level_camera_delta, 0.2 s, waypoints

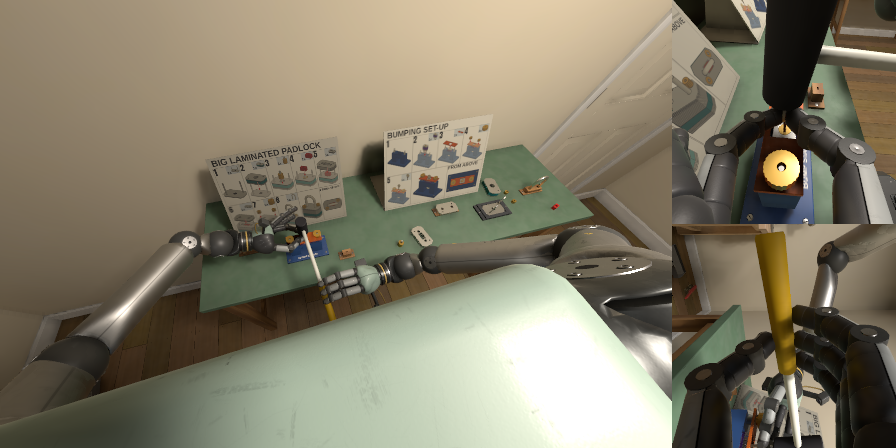R -25 606 155, -95 0 -32, 2 -100 -7, 12, tips 0 -15 145, 23 14 146, 0 14 146, -23 15 147. L -117 639 345, 91 31 28, 28 4 -96, 0, tips 0 10 145, 23 -91 138, 0 -6 147, -23 -90 138. Base. Head -16 58. Camera 1600, 0 85 52, 100 0 0

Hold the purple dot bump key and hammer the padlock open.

R500474498500500500489t500521490i500489496m500486494r500487495 L501500500500500500500t500498499i500500500m500505498r500500500 B500500500 E501500
